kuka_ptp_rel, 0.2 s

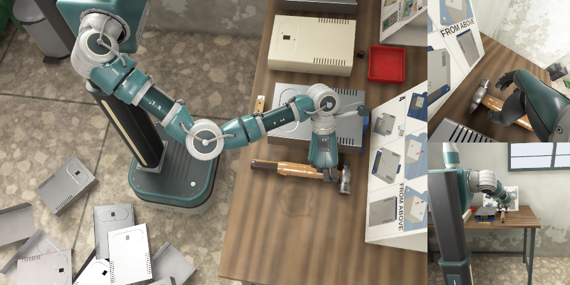R joints 56 22 -55 64 15 -101 120, 677 -225 66, 21 1 -98, 2 -100 0, 54, tips 15 13 124, 24 81 125, 6 82 125, -10 40 66, -22 39 60. Torso joints 772. Base. Camera 580 -734 1244, -19 41 -89, 97 20 -12

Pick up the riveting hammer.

; hold
